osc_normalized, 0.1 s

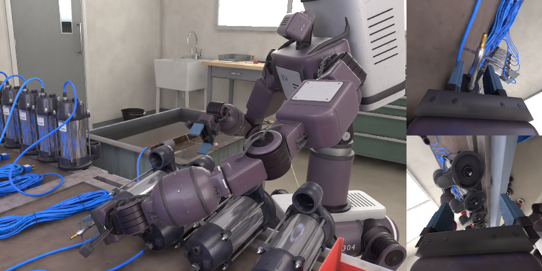R 531 -76 170, 52 65 -55, -37 -40 -84, 94. L 876 307 66, 60 -65 -47, 41 -26 88, 41. Camera 768 1205 573, -19 -94 -28, -98 18 3

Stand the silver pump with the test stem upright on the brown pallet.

[0.000, 0.000, 0.000, 0.000, 0.000, 0.000, -1.00, 0.032, -0.033, -0.023, 0.000, 0.000, 0.000, 0.14]
